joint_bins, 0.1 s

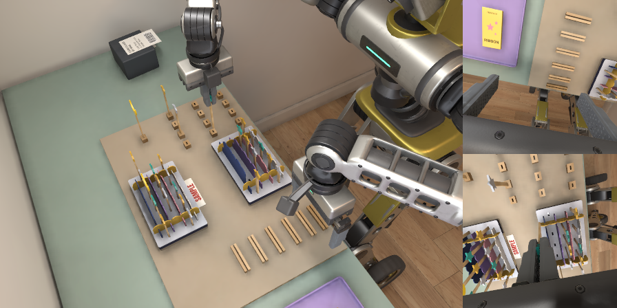R joints 119 40 -109 101 -68 87 -32, 435 -170 207, 0 0 -100, -100 1 0, 3. L joints 118 50 -102 109 -70 93 -124, 404 207 221, 0 0 -100, -2 -100 0, 110. Torso joints 379. Base. Camera 684 481 920, -24 -55 -80, -88 47 -6

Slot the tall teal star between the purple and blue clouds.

128 116 130 128 131 125 139 1 128 128 128 128 128 128 128 255 127 128 128 128
